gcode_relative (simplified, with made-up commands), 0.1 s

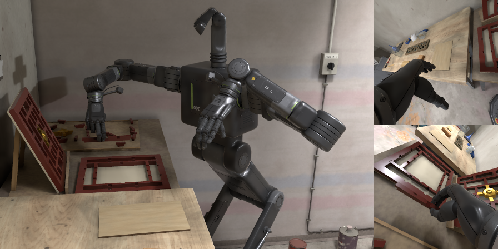R 352 -315 945, -5 -2 -100, 57 82 -4, 7, tips 15 35 124, 23 57 125, 6 57 125, -10 42 56, -22 41 51. L 337 254 1081, 0 0 -100, -100 0 0, 96, tips 15 12 123, 21 -106 124, 4 -106 125, -13 -107 122, -28 -104 102. Base. Camera 1240 1021 1497, -69 -66 -30, -70 72 2

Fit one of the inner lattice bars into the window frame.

T1 G91 G1 X5.2 Y26.2 Z-2.7 A-0.2 B0.3 C0.2 S0.0
